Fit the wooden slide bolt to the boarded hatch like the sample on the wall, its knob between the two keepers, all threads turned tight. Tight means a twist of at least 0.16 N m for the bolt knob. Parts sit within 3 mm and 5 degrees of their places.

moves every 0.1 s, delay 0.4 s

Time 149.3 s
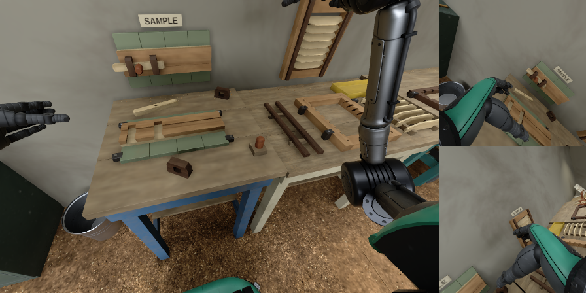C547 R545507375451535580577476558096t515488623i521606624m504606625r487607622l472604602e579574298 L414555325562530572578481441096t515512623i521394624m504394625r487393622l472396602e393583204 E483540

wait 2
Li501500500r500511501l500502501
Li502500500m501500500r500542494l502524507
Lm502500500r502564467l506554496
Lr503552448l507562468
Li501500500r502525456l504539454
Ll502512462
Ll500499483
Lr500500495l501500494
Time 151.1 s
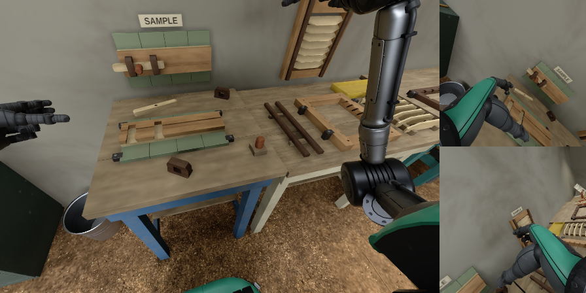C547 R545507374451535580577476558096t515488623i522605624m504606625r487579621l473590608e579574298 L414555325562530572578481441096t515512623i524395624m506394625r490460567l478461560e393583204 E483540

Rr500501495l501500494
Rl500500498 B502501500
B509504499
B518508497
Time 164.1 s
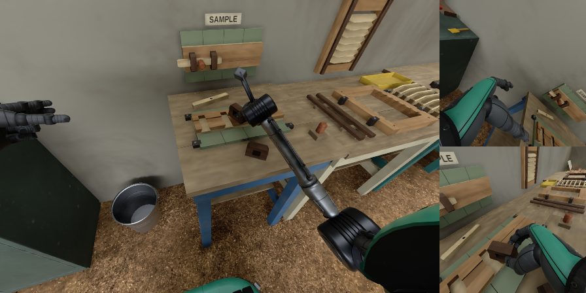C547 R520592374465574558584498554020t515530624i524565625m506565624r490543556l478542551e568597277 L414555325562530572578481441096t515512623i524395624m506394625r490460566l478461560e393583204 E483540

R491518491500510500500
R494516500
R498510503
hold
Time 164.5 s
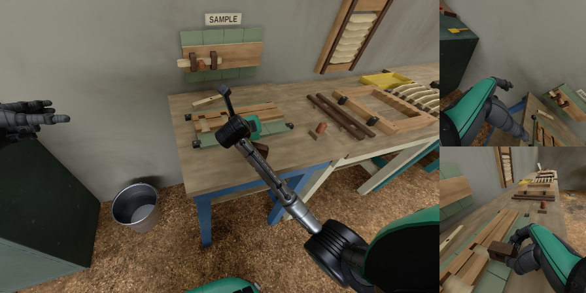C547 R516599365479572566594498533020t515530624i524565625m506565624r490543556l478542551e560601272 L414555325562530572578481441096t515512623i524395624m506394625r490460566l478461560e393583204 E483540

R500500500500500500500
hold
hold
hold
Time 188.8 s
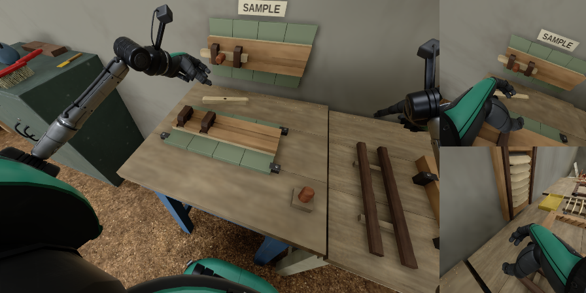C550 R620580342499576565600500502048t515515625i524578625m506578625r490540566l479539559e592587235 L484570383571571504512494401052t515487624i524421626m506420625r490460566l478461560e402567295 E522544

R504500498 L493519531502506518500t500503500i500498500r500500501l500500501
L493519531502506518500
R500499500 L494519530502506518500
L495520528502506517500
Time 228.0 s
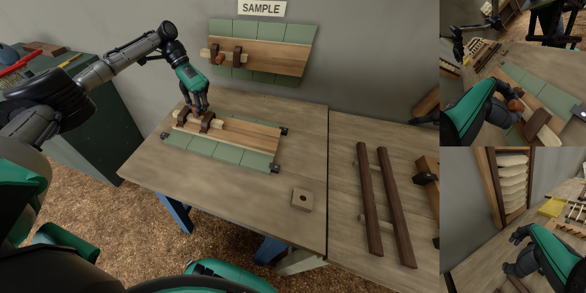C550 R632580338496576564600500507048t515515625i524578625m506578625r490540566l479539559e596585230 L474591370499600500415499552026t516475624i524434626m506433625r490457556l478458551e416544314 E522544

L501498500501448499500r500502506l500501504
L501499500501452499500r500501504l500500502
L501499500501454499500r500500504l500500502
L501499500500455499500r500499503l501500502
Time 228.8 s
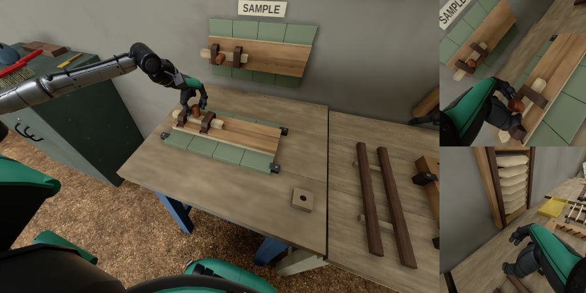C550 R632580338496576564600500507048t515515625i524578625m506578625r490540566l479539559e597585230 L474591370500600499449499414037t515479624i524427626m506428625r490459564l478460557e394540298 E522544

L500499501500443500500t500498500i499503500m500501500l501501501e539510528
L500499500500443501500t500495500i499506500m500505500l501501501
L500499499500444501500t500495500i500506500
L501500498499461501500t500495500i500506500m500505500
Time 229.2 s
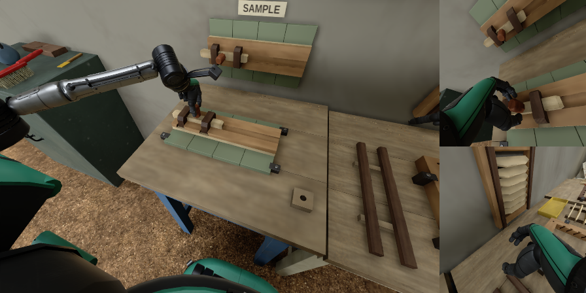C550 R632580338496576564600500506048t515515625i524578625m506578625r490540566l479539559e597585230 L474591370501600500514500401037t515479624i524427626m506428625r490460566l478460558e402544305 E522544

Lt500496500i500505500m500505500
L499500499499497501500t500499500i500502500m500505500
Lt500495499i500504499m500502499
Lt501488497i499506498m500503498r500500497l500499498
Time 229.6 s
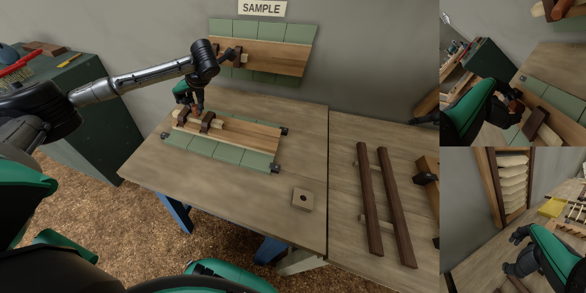C550 R632580338496576564600500506048t515515625i524578625m506578625r490540566l479539559e596585230 L474591370501600501577500436027t515475624i524433626m506432625r490460566l479461559e418548314 E522544

Lt502484496i499507498m500504498l501500497
L500500500500508500500m500505498r500500497
L500500500500530500500t502484496i499508498m500507498r500500497l501499498e475491490
L499500500500548500500i499509498r500500497l501500498
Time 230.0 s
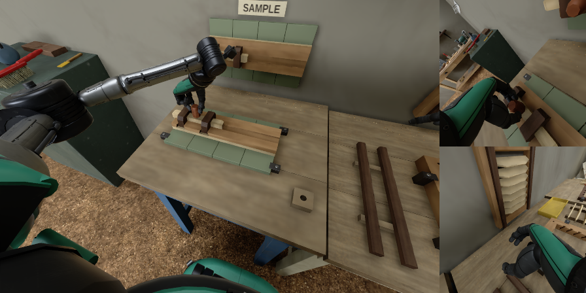C550 R632580338496576564600500506048t515515625i524578625m506578625r490540566l479539559e597585230 L474591370500600500579500438024t515474624i524436626m506434625r490460565l479461558e419548314 E522544

L499500499499555500500t501483495i498510497m500508497l500500498
L499501499499557500500t500483495r500500497l500500498
L500501500500558500500l500500498
L499501500500556499500m500507498r500499497l500499498
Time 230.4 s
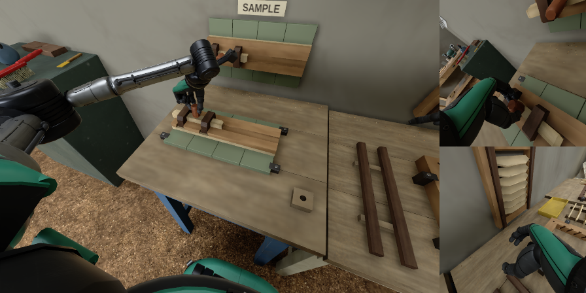C550 R632580338496576564600500507048t515515625i524578625m506578625r490540566l479539559e597585230 L474591370500600500541500409023t516473624i524436626m506435625r490460561l479460555e410545310 E522544

L499501500500551499500
L499501500500547499500
L499501500500546499500r499499499l500499499e498495499
L499501500499546499500
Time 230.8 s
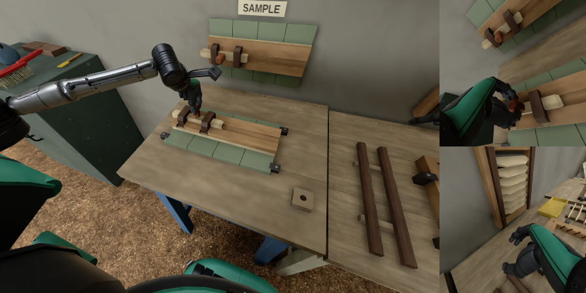C550 R632580338496576564600500507048t515515625i524578625m506578625r490540566l479539559e597585230 L474591370499600499470499405022t516473624i524436626m506435625r491460559l479460553e396542300 E522544

L500501500499547500500
L500501500499550500500r500499499l500499499
L500501500499554499500
L500501500499556499500
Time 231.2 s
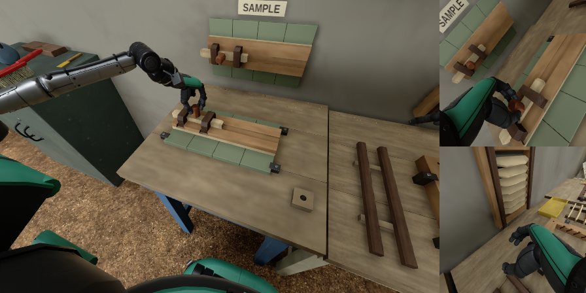C550 R632580338496576564600500507048t515515625i524578625m506578625r490540566l479539559e597585230 L474591370500600500413500452022t516473624i524436626m506435625r490459557l478459552e394540299 E522544

L501501500499557500500
L501501500499557500500
L501500499499550500500t499489497i499506498m500504498r500499500e552495523
L501500499499529501500t500497500i500501500m500501500r500499500
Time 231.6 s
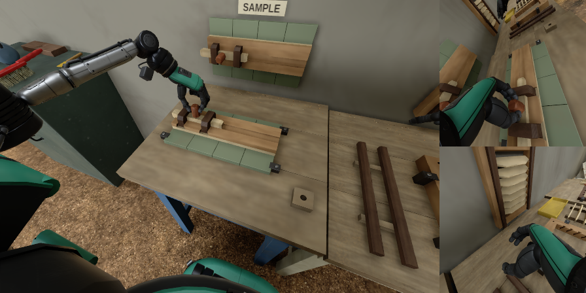C550 R632580338496576564600500506048t515515625i524578625m506578625r490540566l479539559e597585230 L474591370500600500402500517022t516473624i524436626m506435625r490458556l478458551e406544308 E522544

L500500500500503501500t500501500i500499500m500499500r500501500
L499501500500473501500t500501500i500499500m500499500r500501500
L499501500500453501500t500501500i500498500m500498500
L499500500500444500500t500502500i500498500m500497500e446498473
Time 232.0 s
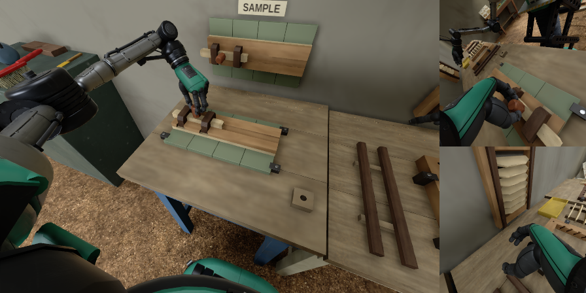C550 R632580338496576564600500506048t515515625i524578625m506578625r490540566l479539559e596585230 L474591370501600500433501574023t516473624i524436626m506434625r490458556l478458551e425544317 E522544

L499499500501443500500t500505500i500493500m500494500r500501502l500501501
L500499499501444499500t500504500i499492499m500495500r500501504l501503503
L501499499501446499500i499494499m500497500l500501504
L501499500501449499500t499500500i500499500r500500506l500501503
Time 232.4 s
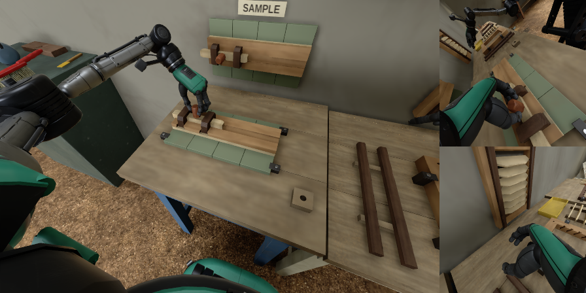C550 R632580338496576564600500507048t515515625i524578625m506578625r490540566l479539559e597585230 L474592370499600500404499528028t516475625i524433626m506432625r490459556l478458551e410545310 E522544

L500498500501452499500r500500505l500499504
L500499500501454499500l501501504
L501499500500455499500i500501500r500500502l501501504
L501499500500453500500r500500502
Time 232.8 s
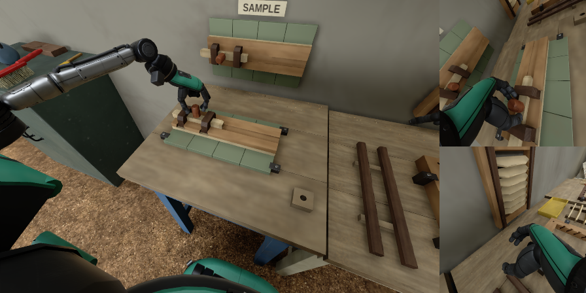C550 R632580338496576564600500507048t515515625i524578625m506578625r490540566l479539559e597585230 L474592370499600500413499451038t516479625i523426625m506427625r490460561l478460555e395541299 E522544

L501499500501449500500
L500499501501445500500
L500499501500443500500
L501500500500443501500t500496500i500504500m500503500e542510529
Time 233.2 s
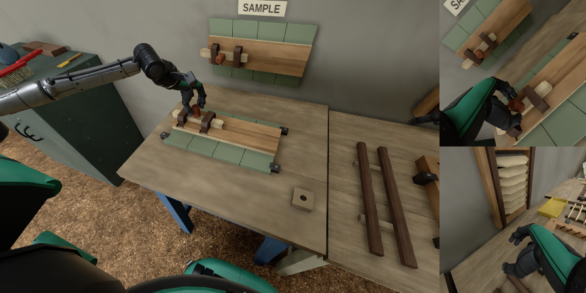C550 R632580338496576564600500506048t515515625i524578625m506578625r490540566l479539559e597585230 L474592370500600499462499408036t515479625i524427626m506427625r490460565l479461559e395541299 E522544

L501500500500443501500t500494500i500505500m500509500
L500499499500448501500i500505500m500505500
L500500498499468501500t500499500i500506500m500505500
Lt500499500i500503500m500501500
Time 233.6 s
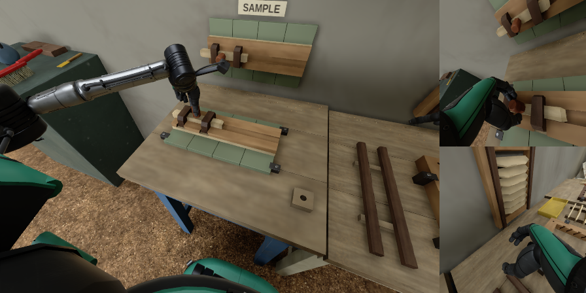C550 R632580338496576564600500506048t515515625i524578625m506578625r490540566l479539559e597585230 L474591370501600500540499409035t515478625i524428625m506428625r490460566l479461559e407545308 E522544

L499500499499498501500t501493498i500502499m500504499r500500499
Lt501487497i499503499m500505498r500500497l500500497
Lt502486497i499504499m500506498l501500497
Li499506499m500507498r500500497
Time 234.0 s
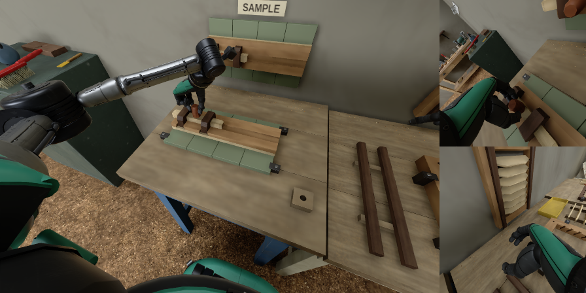C550 R632580338496576564600500506048t515515625i524578625m506578625r490540566l479539559e596585230 L474591370501600501579500438026t514475625i524434626m506434626r490460566l479461559e419548314 E522544

L500499500500501500500t501488497r500500497l501499497
L500500500500517500500i499506498
L500500500500539500500r500500497e467490486
L499500500499552500500r500500497l500500498
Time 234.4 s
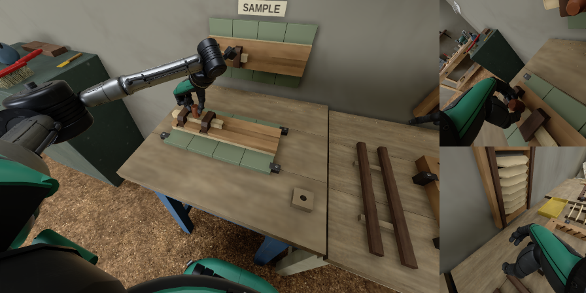C550 R632580338496576564600500507048t515515625i524578625m506578625r490540566l479539559e596585230 L474591370500600500579500438023t515472624i524434626m506434625r490460563l479461556e419548314 E522544

L499501500499556500500t501487496i499506498l500500498
L500501500500557499500t501485496i499507498m500507497r500499497l500500498
L500501499500557499500t501483495i499508498m499508496l500499498
L500501500500554499500
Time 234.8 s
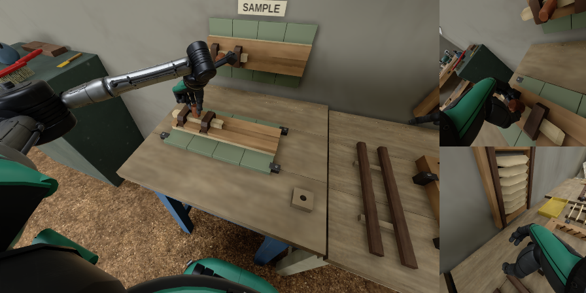C550 R632580338496576564600500507048t515515625i524578625m506578625r490540566l479539559e597585230 L474591370500600500543500410023t515473624i524434625m506435625r491460560l479460554e408545309 E522544

L500501500500549499500t500483495m500508497r499499499
L500500500500546499500l500499499
L500501500499546500500e501498501
L499501500499546500500r500498499
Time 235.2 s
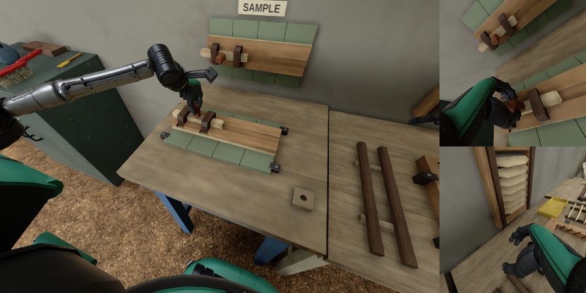C550 R632580338496576564600500507048t515515625i524578625m506578625r490540566l479539559e597585230 L474591370499600500463499407023t516472624i524434625m506435625r491459557l479459551e395541299 E522544

L499501500500548500500
L500501500500552499500
L500501500499555500500
L500501499499556500500
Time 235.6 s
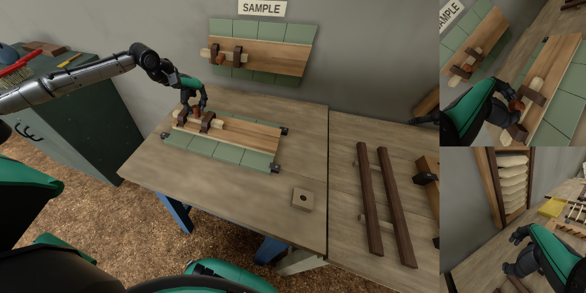C550 R632580338496576564600500506048t515515625i524578625m506578625r490540566l479539559e597585230 L474592370499600500413499450023t515472624i524434625m506435625r490458556l478458551e395541299 E522544

L500501499499557500500e550501529
L500500499500557500500t499484495
L500500499500543501500t500492498i500504499m500504499
Lt501500500i500499500m500501500
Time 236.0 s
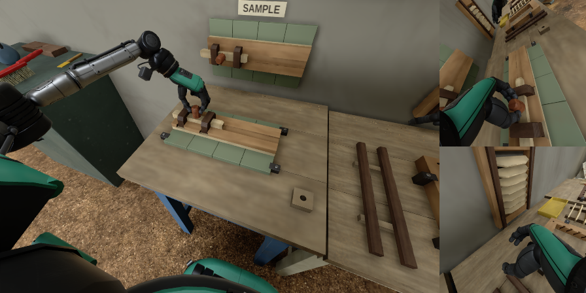C550 R632580338496576564600500506048t515515625i524578625m506578625r490540566l479539559e597585230 L474592370500600500403500525023t515472624i524434625m506435625r490457556l478458550e409546309 E522544

L499500499500490501500t500501500m500499500
L498501500500464501500t500501500i500498500m500498500
L498501500500449501500t500501500i500498500m500497500e449501476
L499499500500443500500t500503500i500496500m500497500
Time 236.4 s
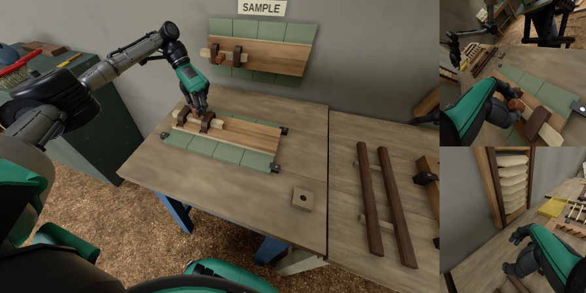C550 R631580338496576564600500506048t515515625i524578625m506578625r490540566l479539559e596585230 L474592370501600500433501574024t515473624i524434625m506435625r490457556l478458550e425544317 E522544

L500499499501443500500t500504500i500496500m500495500r500501502l500501501
L500498500501444500500r500502506l500502505
L501499500501447499500r500502504l500502504
L501499500501451499500r500501507l501501506
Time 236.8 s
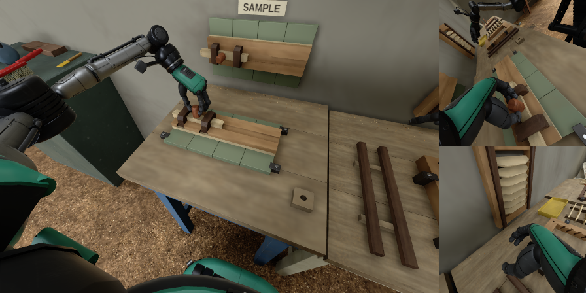C550 R632580338496576564600500507048t515515625i524578625m506578625r490540566l479539559e597585230 L474592370499600500402499520029t515475624i524431625m506431625r490457556l478458550e408544309 E522544

L500499499501453499500r500501505
L500498500501454500500r500501505l501500504e494492495
L501499500501455500500r500500502l500500502
L501498501501452500500r500500501
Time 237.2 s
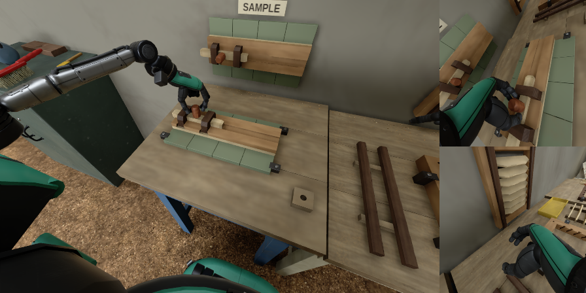C550 R632580338496576564600500507048t515515625i524578625m506578625r490540566l479539559e597585230 L474592370499600499416499446036t515478624i524428625m506427625r490459561l478460555e395541299 E522544

L501500500501447500500
L501499500501444500500
L501499500501443500500
L500499500500443500500t500495500i500504500m500505500
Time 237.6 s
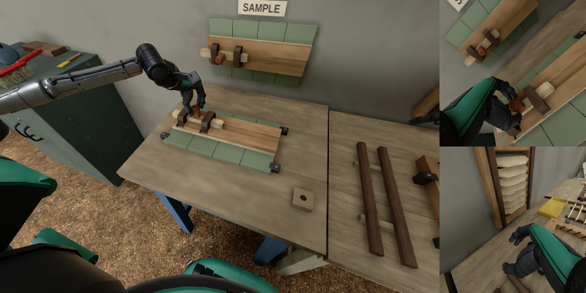C550 R632580338496576564600500506048t515515625i524578625m506578625r490540566l479539559e597585230 L474592370500600499468499405036t515478624i524428625m506427625r490460566l479461559e395540299 E522544

L500500500499443501500
L501500499499455501500i500504500m500505500
L501500498499478501500t500501500i500504500m500505500
L499501498499494501500i500504500m500505500
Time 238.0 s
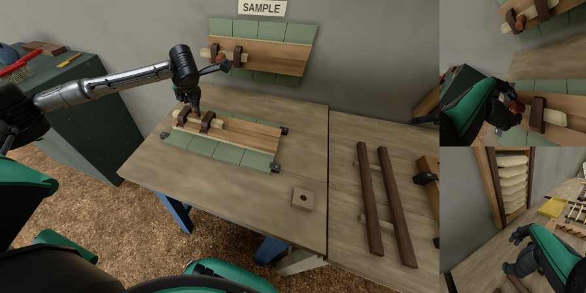C550 R632580338496576564600500506048t515515625i524578625m506578625r490540566l479539559e597585230 L474592370501600501548500412034t515478624i524429625m506428625r490460566l479461559e409545309 E522544

L499500499i500504500m500500499
Lt501493499i499501500m500502499
L501500500500500500500t501486497i499503499m500504498r500500497l500500498
L501500500500505500500
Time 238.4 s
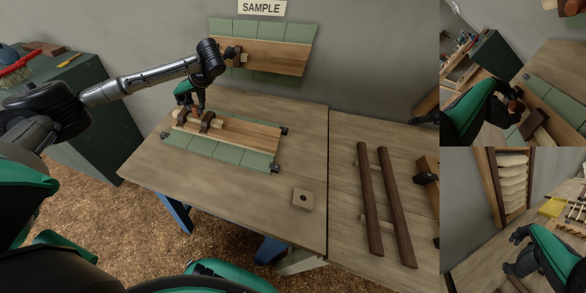C550 R632580338496576564600500506048t515515625i524578625m506578625r490540566l479539559e596585230 L474592370500600500579500438027t515476624i524434625m506434626r490460566l479461559e419548314 E522544

L500500500500525500500t501491498l501500497
L499500500500546500500t500491498i499506498m500506498r500500497
L498501499500555500500t500490498l501499498e455487476
L499501500500557500500t500488497i499506498r500500497l500499498
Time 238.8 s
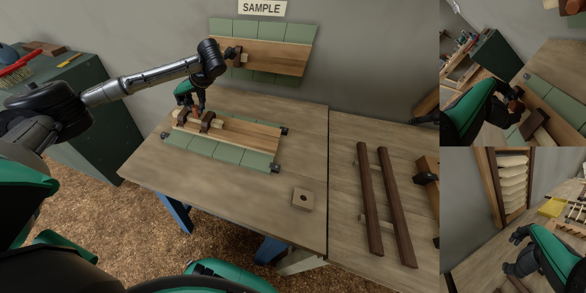C550 R632580338496576564600500507048t515515625i524578625m506578625r490540566l479539559e596585230 L474592370500600500577500436024t515473624i524434625m506434625r490460564l478460557e418548314 E522544

L499501500499557500500t500486496i499507498m499506497r500500497l500500498
L499501500499556500500t500485496m499507497l500500498
L499501500500552499500t499485496r500499497l500499498
L499501500500548499500m500507498l500499498
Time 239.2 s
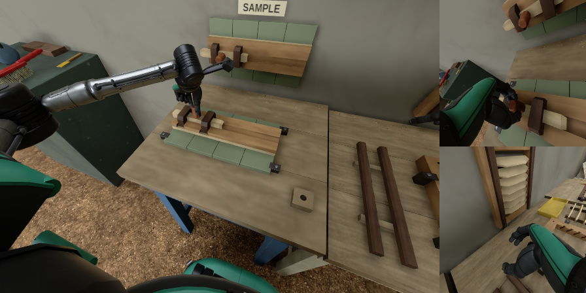C550 R632580338496576564600500507048t515515625i524578625m506578625r490540566l479539559e597585230 L474592370500600500515500401023t516474624i523435625m507435625r490460561l479460555e402544305 E522544

L499501500500546499500
L499501500499546499500r499499499l500499499
L499501500499547499500e511504510
L500501500499550499500
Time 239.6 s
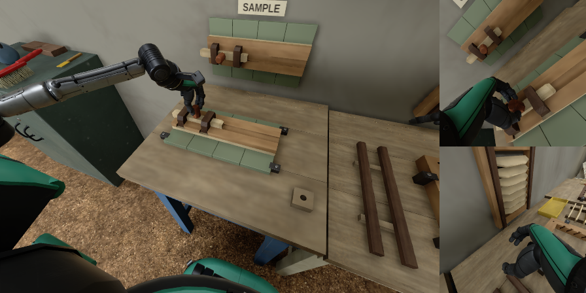C550 R632580338496576564600500507048t515515625i524578625m506578625r490540566l479539559e597585230 L474592370499600500442499418023t516473624i523435625m506435624r491459558l479459552e394541298 E522544

L500501500499553500500t499486496r500499499
L500501499499555500500
L500501499499557500500e546504530
L501501499499557500500
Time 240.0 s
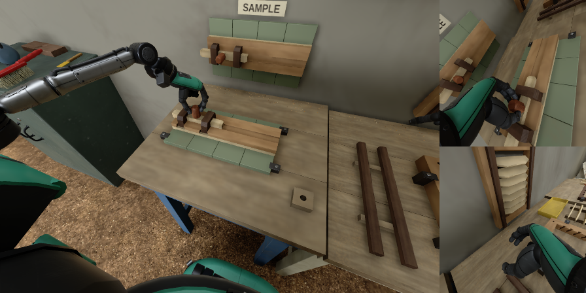C550 R632580338496576564600500506048t515515625i524578625m506578625r490540566l479539559e597585230 L474592371500600500401500483023t515473624i523435625m506435624r490458557l478458551e398543302 E522544

L501500500499553500500t500489497i500505498m500505498
L501500499499534500500t500496499i500501499m500502499
L500500499499509501500t500501500i500499500m500499500
L499500500500479501500i500498500m500498500
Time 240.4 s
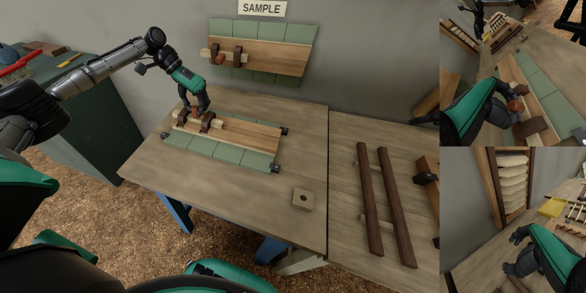C550 R632580338496576564600500506048t515515625i524578625m506578625r490540566l479539559e597585230 L474592370500600501415500552023t515473624i523435625m506435624r490458556l478458551e416545313 E522544

L499501500501456501500t500502500i500498500m500498500e455502481
L498500500501445500500t500502500i500497500m500498500
L499499499500443499500t500503500i499497500m500497500
L500499500500444499500t500502500
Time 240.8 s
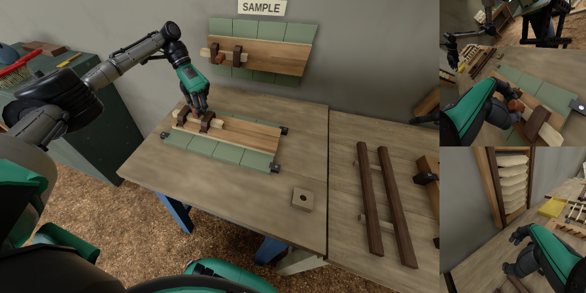C550 R631580338496576564600500507048t515515625i524578625m506578625r490540566l479539559e596585230 L474592370500600500425500566026t515475624i524434625m506434625r490458556l478458551e421545316 E522544

L501499500501445499500i500499500
L501499500501449499500i500499500m500498500r500500503l500502502e474486479
L500498500501452499500t500501500i501498500r500501504l500501503
L500498500501454499500i500498501r500503504l501502505
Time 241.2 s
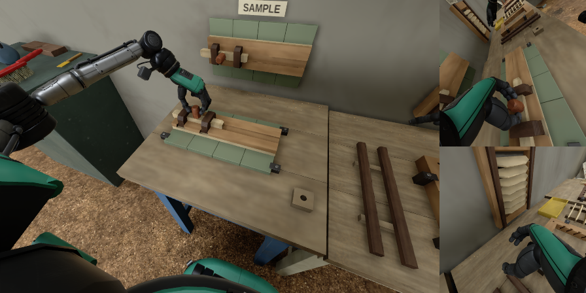C550 R632580338496576564600500507048t515515625i524578625m506578625r490540566l479539559e597585230 L474592370499600500402499482032t515477624i523430625m506430625r490458556l478458551e402544304 E522544

L501500499500455500500m500499501r500501505
L501500500500454500500t501499501i500500501m500501501r500501506l501501505
L501499501501450500500t501496500i500505500m500504500r500500505l500501504e514511512
L500498501501449500500m500505500
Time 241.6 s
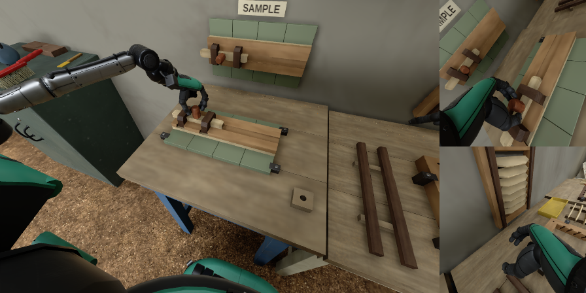C550 R632580338496576564600500507048t515515625i524578625m506578625r490540566l479539559e597585230 L474592370500600500430500428034t514478624i524429625m506429625r490459560l478460554e394540298 E522544

L500499500501465500500t500495500i500506500m500505500
L501499500501485500500i500505500m500505500
Lt500501500i500501500m501500500
Lt501495499i500502499m500502499r500500499l501500499
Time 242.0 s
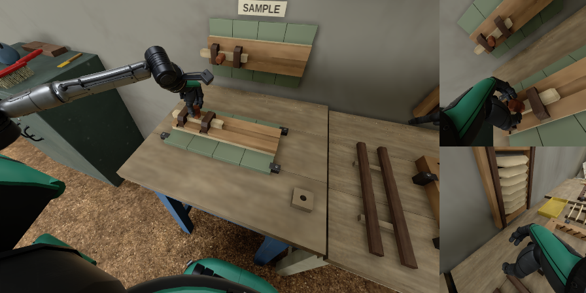C550 R632580338496576564600500506048t515515625i524578625m506578625r490540566l479539559e597585230 L474592370501600500493500400029t515475624i524432625m506432625r490460566l478461559e398544302 E522544

Lt502487496i499505498m500505497r500500497l501500497
L500500500499511501500t502483495i499507498m500507497
L500500500499530501500i499507498r500500497
L499500499499544500500t501485496i499509498m500508498r500500497l501499497
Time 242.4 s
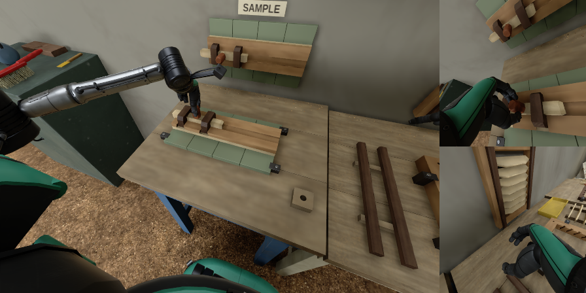C550 R632580338496576564600500507048t515515625i524578625m506578625r490540566l479539559e597585230 L474592370501600501506501400026t515475624i524434626m506434625r490460566l479461560e400545303 E522544

L499501499500548499500t500485496
L499501500500548499500r500500497
L500501500499548500500r500500497l500500498
L500501500499548500500
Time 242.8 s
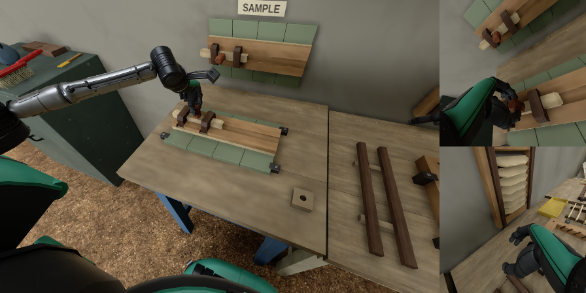C550 R632580338496576564600500507048t515515625i524578625m506578625r490540566l479539559e597585230 L474592370499600499469499405023t516472624i524434625m506435625r490460562l479461556e396543299 E522544

L500501499499548499500r500499498l500500498
L499501499499549499500
L499501499500550500500e529506524
L500501499500540500500t500491498i499505499m500504499
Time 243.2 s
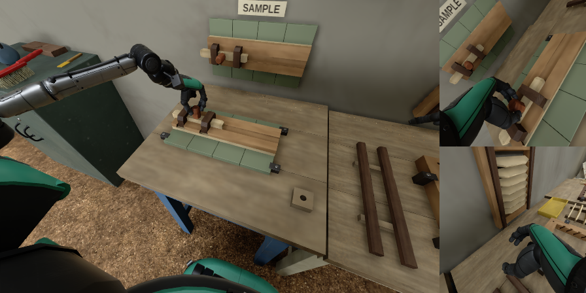C550 R632580338496576564600500506048t515515625i524578625m506578625r490540566l479539559e596585230 L474592370500600500411500454023t516473624i524435625m506436625r490460558l479460553e395543299 E522544

L500500499500521500500t500499500i500501500m500501500r500501500
Lt500501500i500499500m500499500l500500501
Lt500501500i500498500m500498500
L499501500t500502500i500498500m500498500
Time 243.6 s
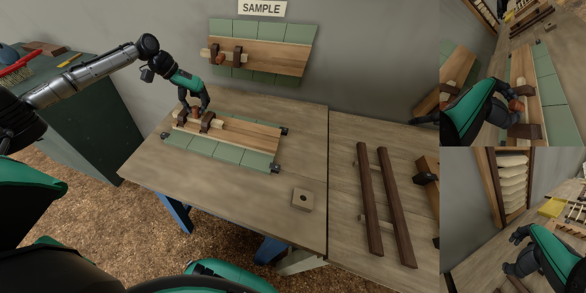C550 R632580338496576564600500506048t515515625i524578625m506578625r490540566l479539559e596585230 L474592370501600500401501510023t516473624i524435625m506435625r491459558l479460552e405545307 E522544

Lt500502500i500497500m500497500
Lt500504500i500496500m500496500
Lt500502500
Li500497500m500497500r500500502l500500502
